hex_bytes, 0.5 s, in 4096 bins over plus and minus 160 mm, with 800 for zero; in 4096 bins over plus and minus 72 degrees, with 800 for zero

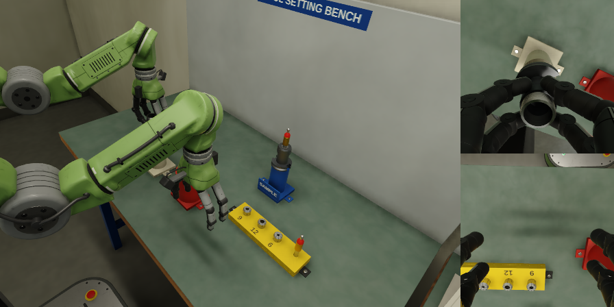R -48 537 470, -1 100 0, -71 0 71, 109, tips 18 -62 147, 18 62 147, -18 62 147, -18 -62 147. L -223 519 799, 0 100 0, 91 0 -42, 7, tips 21 10 144, 18 -13 145, -18 -10 144, -18 13 145. Base. Camera 712, 3 62 78, 100 -5 0

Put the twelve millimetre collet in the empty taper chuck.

44E63EA0B80080080063080088B80580071E80480071E8048008E2804727A1D4597FF804A46FFF80780C80D8007F980D8007F781380080B80F800800800
